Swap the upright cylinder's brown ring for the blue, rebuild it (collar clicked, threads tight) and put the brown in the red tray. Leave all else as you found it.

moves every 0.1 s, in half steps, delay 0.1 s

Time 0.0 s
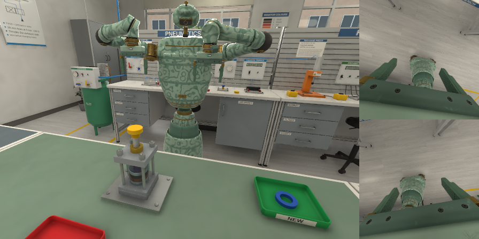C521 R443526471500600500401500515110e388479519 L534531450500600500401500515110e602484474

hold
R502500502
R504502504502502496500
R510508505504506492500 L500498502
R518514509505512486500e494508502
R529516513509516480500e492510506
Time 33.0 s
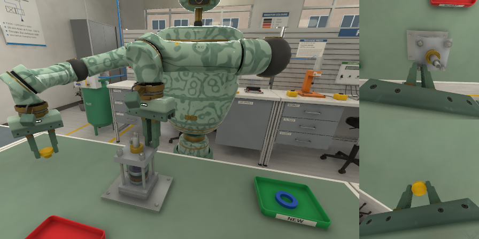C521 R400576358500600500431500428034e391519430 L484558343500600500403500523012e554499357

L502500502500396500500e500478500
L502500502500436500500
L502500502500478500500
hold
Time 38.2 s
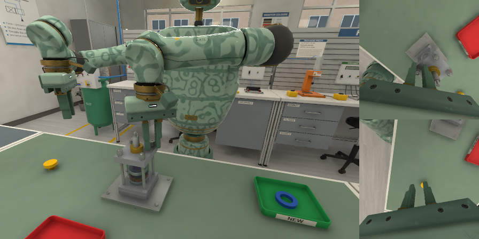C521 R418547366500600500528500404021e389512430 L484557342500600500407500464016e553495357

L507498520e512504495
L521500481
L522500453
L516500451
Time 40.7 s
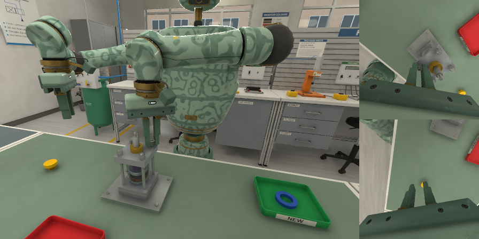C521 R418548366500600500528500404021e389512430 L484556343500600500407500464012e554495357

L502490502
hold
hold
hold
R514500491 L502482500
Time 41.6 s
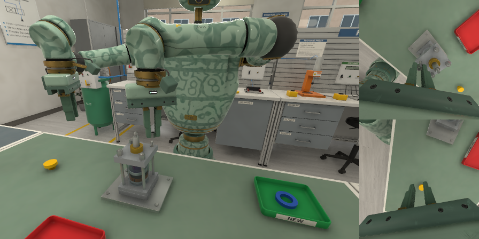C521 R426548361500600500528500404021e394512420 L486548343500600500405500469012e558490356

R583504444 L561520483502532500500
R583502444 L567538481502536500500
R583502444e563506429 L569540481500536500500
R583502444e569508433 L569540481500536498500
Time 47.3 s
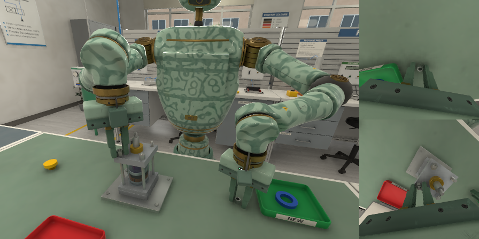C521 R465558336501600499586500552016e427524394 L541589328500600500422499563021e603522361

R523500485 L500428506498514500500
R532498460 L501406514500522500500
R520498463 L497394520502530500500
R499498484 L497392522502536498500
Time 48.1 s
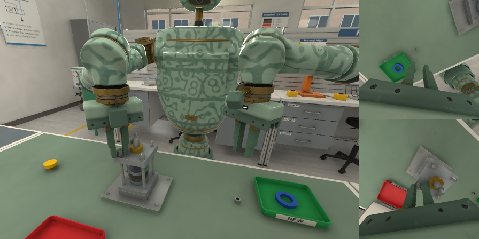C521 R465558336500600500586500551016e426523394 L539551334500600499450500586021e607502359

R521500483 L498480502500552500500
R530498458 L500494500500590500500
R520498463 L502500502500608500500
R499498484 L502500502500610500500e492536500
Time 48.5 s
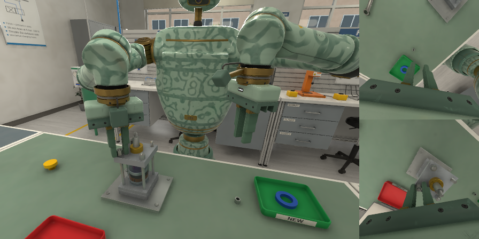C521 R468558331500600500586500551015e432521391 L538547335499600500496500600021e606504358

R477498519 L500498502500610500500
R470498544 L496498502498602500500
R480500539 L498498502498564498500
R501500518 L498500502500524498500
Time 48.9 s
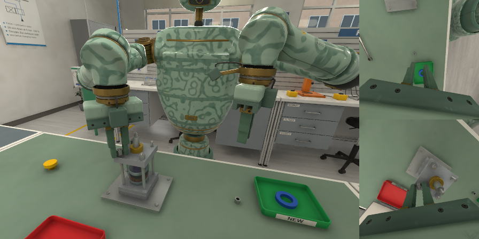C521 R465558336500600499586500552016e425522394 L539547335499600500566501575021e604510359

R521500485
R530498460 L502500500
R518498463
R499496484
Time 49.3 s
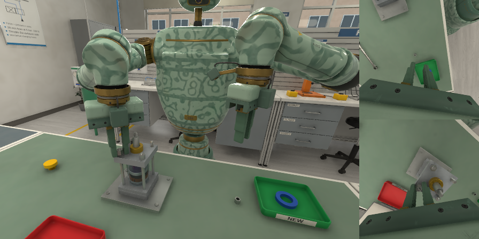C521 R468558332500600500586500551015e432521391 L538547335500600500570500572021e604510358

R477498517
R470498544
R480500541
R501500518
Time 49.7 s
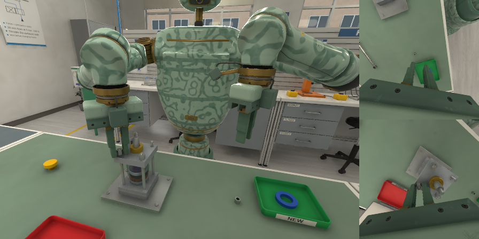C521 R465558336500600499586500551016e425522394 L539547335500600500569500572021e604510359

R523500483
R532498458
R520498463
R497498484
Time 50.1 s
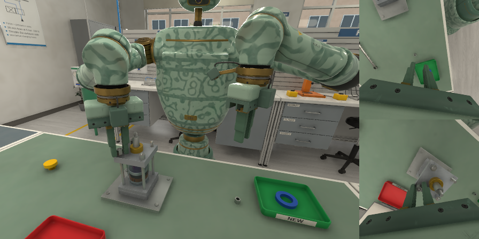C521 R468558331500600500586500551016e432521391 L538547335500600500570500572021e604510358

R477498519
R470498544
R480498541 L498498502
R501500518
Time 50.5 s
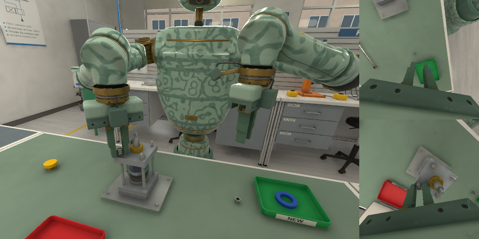C521 R465558336501600499586500552016e425522394 L539547335500600500569500572021e604510359

R521500483
R530498458
R518496465
R499496486
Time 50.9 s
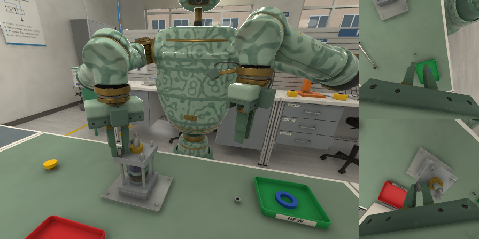C521 R468558331500600500586500551015e432520391 L538547335500600500569500572021e604510358

R477498517
R470498542
R480498539e465510522
R503500518
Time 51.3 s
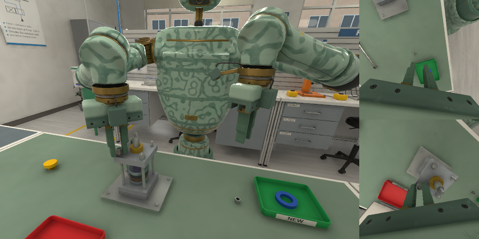C521 R465557336500600500586500552016e425522394 L539547335500600500569500572021e604510359

R523500483
R530498460
R516498465
R495498486
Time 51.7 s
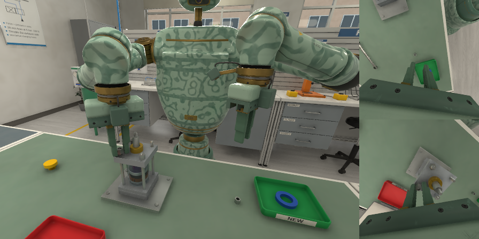C521 R468557331500600500586500551015e432521390 L539548335500600500569500572021e604510359

R477498519
R470498542
R482498539
R501498520
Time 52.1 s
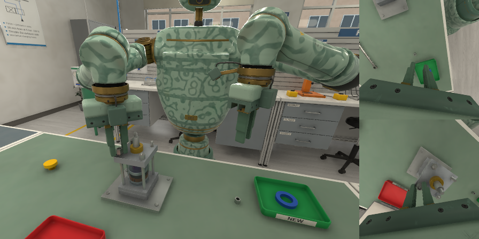C521 R465557336500600500586500551016e425522394 L539547335500600500569500572021e604510359

R512500493
R513498477
R507498482
hold
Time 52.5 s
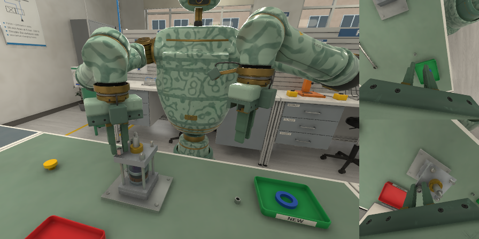C521 R467557334500600500586500551015e429521392 L539548335500600500569500572021e604510359

hold
R500498502500500500485
hold
hold
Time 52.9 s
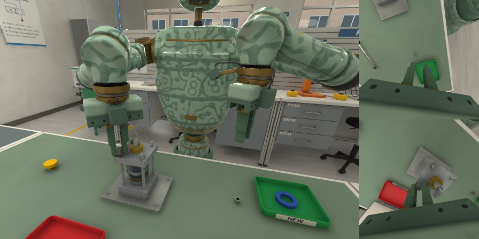C521 R467557334500600500586500551012e429521392 L539547335500600500569500572021e604510359

hold
hold
R500494500
R500488500
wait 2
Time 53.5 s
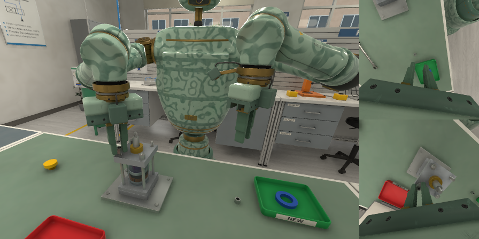C521 R467556333500600500586500551012e429520392 L539547335500600500569500572021e604510359

hold
R498482502 L484500501
R494468504500502500500 L464500498
R479476515500512500500 L438500497
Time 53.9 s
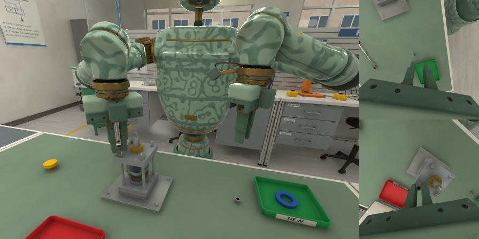C521 R466553334500600500586500551012e427517392 L536548334500600500569500572021e601510357

R461492528500522500500 L416502494e419506482
R444508539500530498500 L402502493e409508486
R434522545500534498500 L400502495e403504491
R430528548500536500500 L400502495
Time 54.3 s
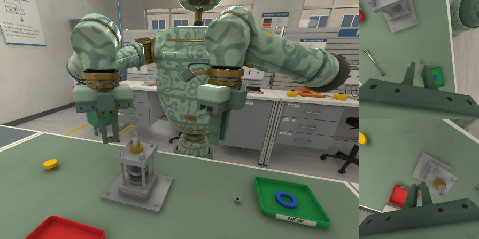C521 R457553340500600500594500535012e415518399 L518548333500600501569499572021e581510354

R430530548502536500500 L400502493
R432530547502536500500 L400502493
R432530547500536500500e453518560 L402502495
R430530548500538500500e457518564 L408502495
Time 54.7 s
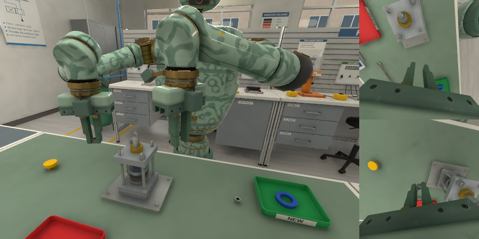C521 R442559349500600500600500509012e403521412 L497549331501600501569499572021e559509356

R430528548500538500500 L420502494
R432528547500536500500 L442500495496500502500
R432528547502536500500 L466500498
R432528547502536502500 L486500499
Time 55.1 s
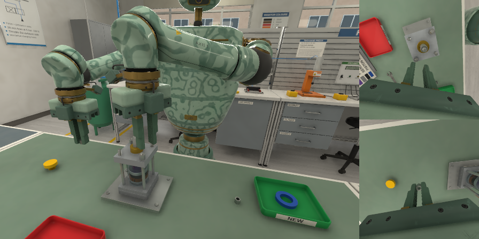C521 R426566359500600500598499480012e394523426 L481550329500600500570500572021e544507361

R432530545500536502500
R440534541500532500500
R450536535500526500500
R469534522500516502500 L500498500
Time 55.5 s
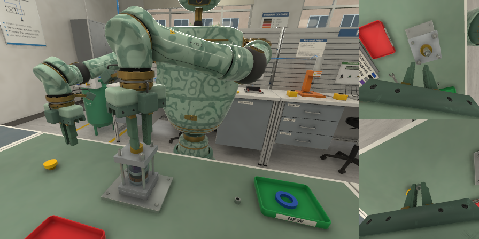C521 R412573368500600500590500456012e389523438 L480550329500600500569500572021e544507361

R489528511
R498516502500502500500
hold
hold
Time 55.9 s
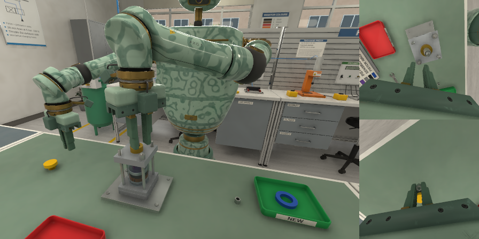C521 R409578370500600500587500451012e389524440 L480550329500600500569500572021e544507361

R502498502
L500502502
L502516502
L502532502
L502538500
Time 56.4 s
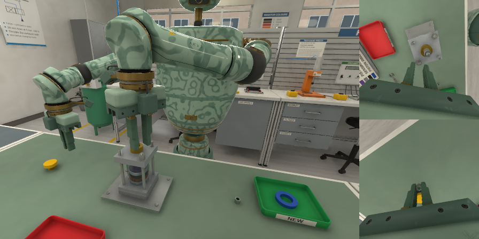C521 R409578370500600500587500451012e389524440 L480552329500600500570500572021e544509362

L500532500
L500518500
hold
hold
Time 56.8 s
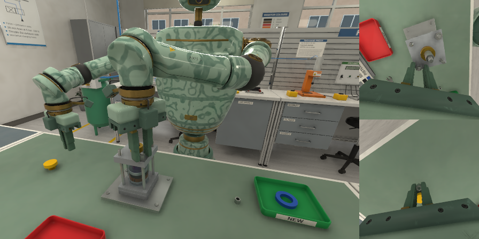C521 R409578370500600500587500451012e389524440 L480558329500600500569500572021e544512362

L500498502500500500479
hold
hold
hold
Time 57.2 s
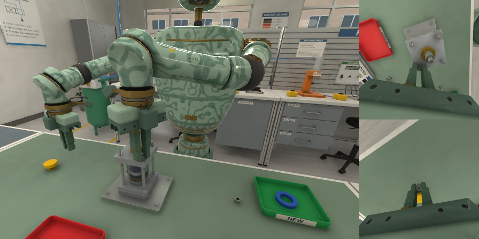C521 R409578370500600500587500451012e389524440 L480558329500600500569500572012e544512362

L500500500500494500500
L500500500500464500500
L500500500500430500500
L500500502500414500500
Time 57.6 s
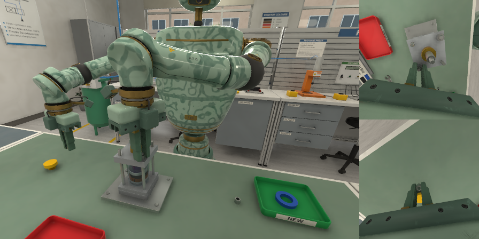C521 R409578370500600500587500451012e389524440 L480558329500600500561500579012e544512362

L502500502500412502500
L502500502500414502500
L502500502502414500500
L500500502502412500500
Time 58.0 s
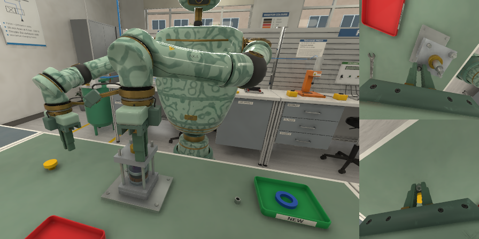C521 R409578370500600500587500451012e389524440 L480558329500600500493500600012e544509361

L500500502500420500500
L502500502500450500500
L502500502500482500500
hold
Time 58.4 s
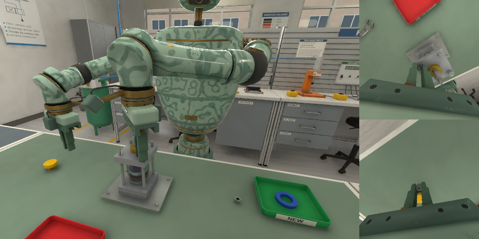C521 R409578370500600500587500452012e389524440 L480558329500600500449500586012e545508361

hold
R500514500 L500500502500500500510
R500532500 L500500502500500500503
R502544502
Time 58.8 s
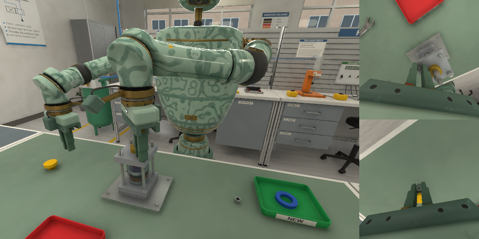C521 R409581370500600501587500452012e390526440 L480558329500600500448500585020e544508361

R500546502 L504498504
R500534500 L513498513
R502520500498500500510 L521500519
R502508502498500500509 L519500511
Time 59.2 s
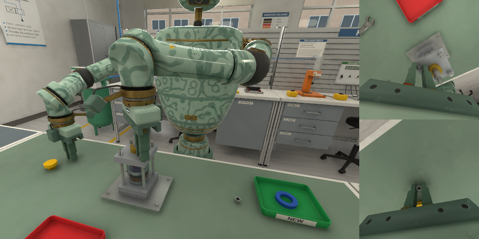C521 R409589370500600500587500451012e391530440 L482558330500600499448501585016e549509359

L508498496
L481498475
L458500470
R498488500 L465500482
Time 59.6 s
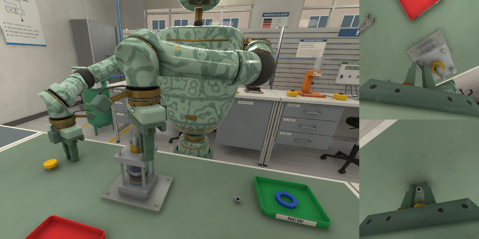C521 R410590370500600500587500451021e391530441 L480558328500600500448499586016e542507362

R500470498 L486500503
R508442498500502500500 L517498523
R512422497500506500500 L544498532
R518412495500510500500 L539498522
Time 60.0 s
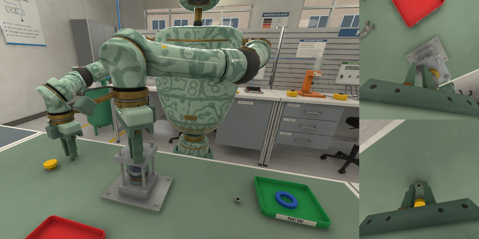C521 R410581369500600500587500450021e390525439 L480558329500600499448501585016e547509360

R522408493500512500500 L516498501
R522410491500512500500 L481498477
R523412489502512500500 L456500470
R522420491502512500500 L465500482
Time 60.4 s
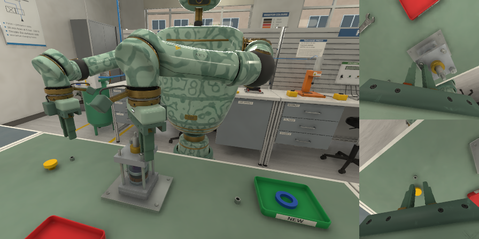C521 R415562368500600499582500443021e389516434 L480558328500600500448500586016e542508363

R518430491500510500500 L486500505
R516450495500506498500 L517498523
R510468498500512498500 L544496530
R504484502500548500500 L539498522
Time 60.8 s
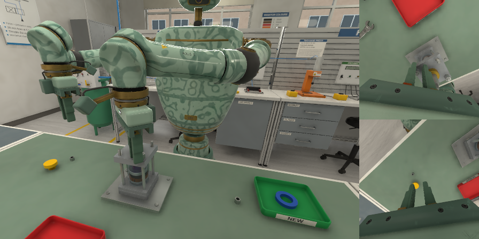C521 R418549366500600500578500438021e388510431 L480558329500600499448501585016e547509360

R502494504500588500500 L516498501
R498500502500606500500 L481498477
R498500500500610500500 L458498470
R498500498500612500500 L465500484
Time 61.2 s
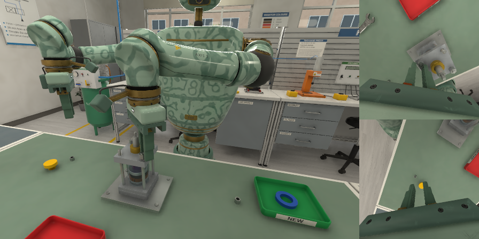C521 R418547367500600500525500403021e388505431 L480558328500600500449500586015e541508363

R500500498500612500500 L486500505
R504498500500610500500 L519498523
R502498502500602500500 L544498530
R502496504500564500500 L539498522
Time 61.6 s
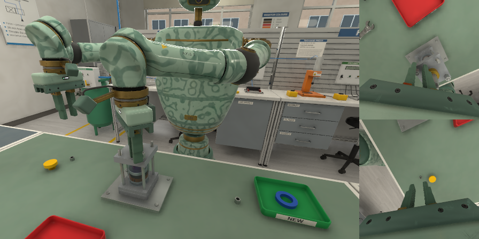C521 R418548366500600500446500416021e387501431 L480558329500600499448501585016e547509360

R500496504498524500500 L516498499
L481498479
L459498472
L465500482500500500500
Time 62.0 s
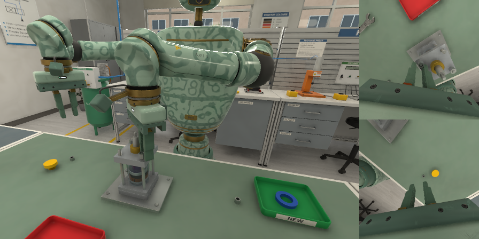C521 R418547367500600499430500428021e387500432 L480558329500600500448500586015e542508363

L486500503
L517498523
L544498532
L539498522
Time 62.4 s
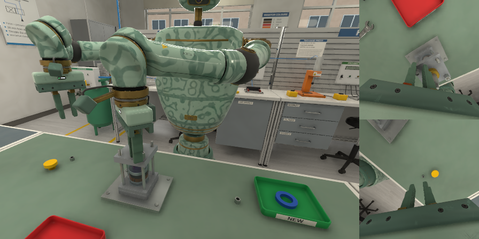C521 R418548366500600500431500428021e387500432 L480558329500600500448500586016e547510360

L518498499
L481498479
L456498470
L465498484
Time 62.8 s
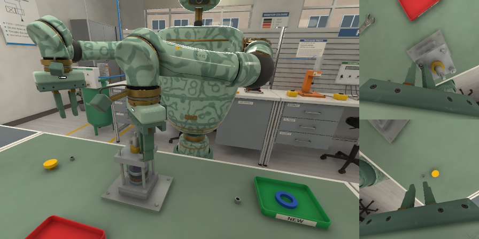C521 R418547367500600499431500428021e387500432 L480558328500600501449499586015e541508363

L486498507
L519498525
L544498530
L537498520
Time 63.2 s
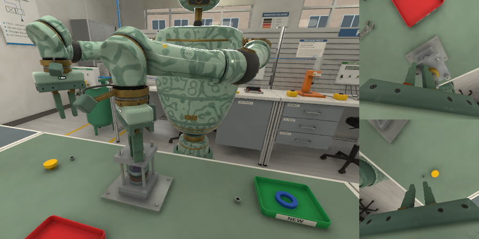C521 R418548366500600500431500428021e387500432 L480558329500600500448500586016e547510360

L516498499
L481498477
L458498470
L465500486
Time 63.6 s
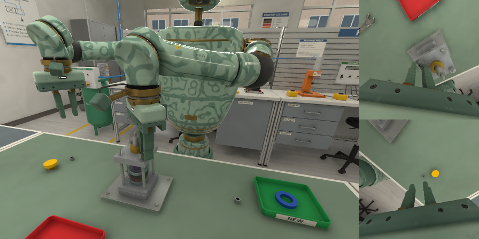C521 R418547367500600499431500428021e387500432 L480557328500600501449499586015e541508363

L486498505
L519498523
L544498530
L537498520
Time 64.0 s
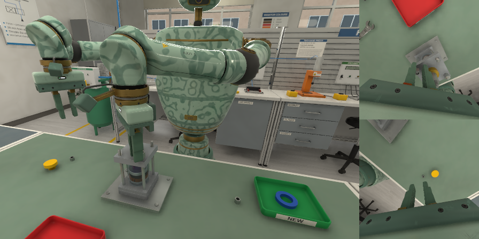C521 R418548366500600500431500428021e387500432 L480557329500600500448500586015e547510360

L516498497
L483498477
L458498470
L465498486
